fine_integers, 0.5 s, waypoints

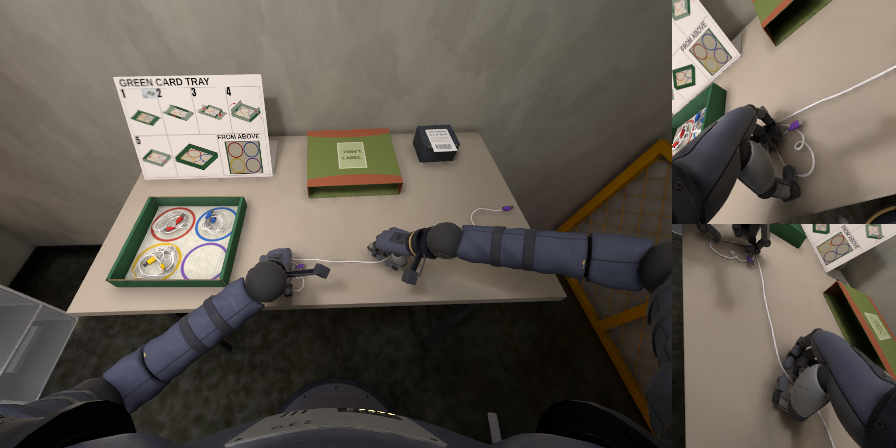R 473 -129 796, 1 0 -100, 62 78 1, 3, tips 18 34 106, 18 60 108, 6 44 74, -10 40 66, -22 39 60. L 428 120 798, -3 -3 -100, -99 -15 3, 29, tips 16 -16 107, 16 -76 107, 6 -43 74, -10 -40 66, -21 -39 59. Base. Head 0 54. Camera 121 -1 1460, 58 0 -81, 0 -100 0
47251,-12921,79627,10305,29629,73,295,1753,3382,10649,1803,5997,10813,648,4356,7447,-978,4003,6614,-2159,3898,5963,42771,12029,79836,23531,-20240,-82,2850,1597,-1586,10692,1630,-7570,10737,644,-4303,7405,-997,-3975,6591,-2148,-3908,5921,0,0,0,2,9484

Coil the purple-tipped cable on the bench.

47353,-12929,79475,10311,29628,27,312,1753,3390,10649,1753,6042,10859,644,4360,7462,-980,4002,6621,-2143,3911,5973,42522,13002,81374,25735,-17444,-372,3170,1598,-1587,10692,1381,-8221,10972,641,-4309,7379,-1002,-3990,6536,-2122,-3910,5924,-4,0,1,6,9484
